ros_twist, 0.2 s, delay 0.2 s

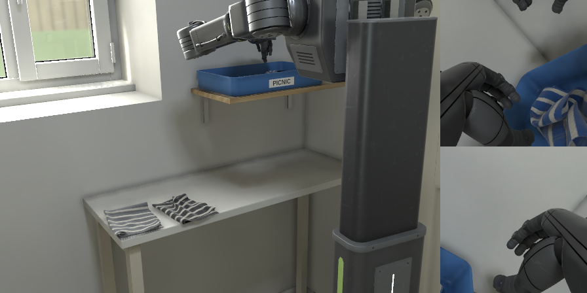R 598 -218 1303, 67 -7 -74, 74 -8 67, 35, tips 12 16 104, 18 63 105, 3 63 105, -10 63 102, -23 65 92. L 626 -91 1236, 29 -30 -91, -64 65 -42, 36, tips 12 -15 104, 17 -64 105, 3 -64 106, -11 -64 102, -23 -66 92. Base. Camera -929 761 1420, 88 -37 -29, -40 -92 -3

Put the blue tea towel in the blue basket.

right_twist: {linear: {x: 0.000, y: 0.000, z: 0.000}, angular: {x: 0.00, y: 0.00, z: 0.00}}
right_gripper: {position: 0.035}
right_thumb: {thumb_x: 0.000, thumb_y: 0.000, thumb_z: 0.000}
right_index: {index_x: 0.000, index_y: 0.000, index_z: 0.000}
right_middle: {middle_x: 0.000, middle_y: 0.000, middle_z: 0.000}
right_ring: {ring_x: 0.000, ring_y: 0.000, ring_z: 0.000}
right_little: {little_x: 0.000, little_y: 0.000, little_z: 0.000}
left_twist: {linear: {x: 0.004, y: -0.020, z: -0.020}, angular: {x: 0.02, y: -0.01, z: -0.06}}
left_gripper: {position: 0.038}
left_thumb: {thumb_x: 0.000, thumb_y: 0.000, thumb_z: 0.000}
left_index: {index_x: 0.000, index_y: 0.000, index_z: 0.000}
left_middle: {middle_x: 0.000, middle_y: 0.000, middle_z: 0.000}
left_ring: {ring_x: 0.000, ring_y: 0.000, ring_z: 0.000}
left_little: {little_x: 0.000, little_y: 0.000, little_z: 0.000}
cmd_vel: {linear: {x: 0.000, y: 0.000}, angular: {z: 0.00}}
